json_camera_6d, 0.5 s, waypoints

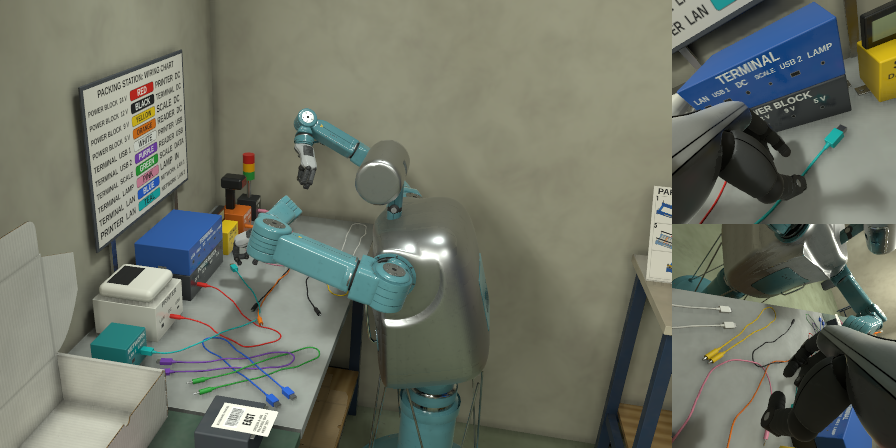R -111 -119 2230, -29 91 31, 31 40 -86, 12, tips 18 28 107, 17 66 108, 7 44 74. L -261 109 2016, -9 78 62, 99 -1 17, 17, tips 15 -25 125, 15 -69 126, 6 -44 74. Base. Camera 974, 4 -92 -40
{"right": {"position": [-0.111, -0.119, 2.230], "rotation": [0.904, 0.154, 0.400, 0.314, 0.396, -0.863], "gripper": 0.012, "thumb": [0.018, 0.028, 0.107], "index": [0.017, 0.066, 0.108], "middle": [0.007, 0.044, 0.074]}, "left": {"position": [-0.261, 0.109, 2.016], "rotation": [-0.139, -0.624, 0.769, 0.986, -0.015, 0.166], "gripper": 0.017, "thumb": [0.015, -0.025, 0.125], "index": [0.015, -0.069, 0.126], "middle": [0.006, -0.044, 0.074]}, "base": [0.000, 0.000, 0.000]}

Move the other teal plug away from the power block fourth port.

{"right": {"position": [-0.111, -0.119, 2.230], "rotation": [0.904, 0.154, 0.400, 0.314, 0.395, -0.863], "gripper": 0.013, "thumb": [0.018, 0.028, 0.107], "index": [0.017, 0.067, 0.107], "middle": [0.007, 0.044, 0.074]}, "left": {"position": [-0.309, 0.103, 2.076], "rotation": [-0.379, -0.721, 0.580, 0.896, -0.129, 0.426], "gripper": 0.017, "thumb": [0.015, -0.025, 0.125], "index": [0.015, -0.069, 0.126], "middle": [0.006, -0.044, 0.074]}, "base": [0.000, 0.000, 0.000]}
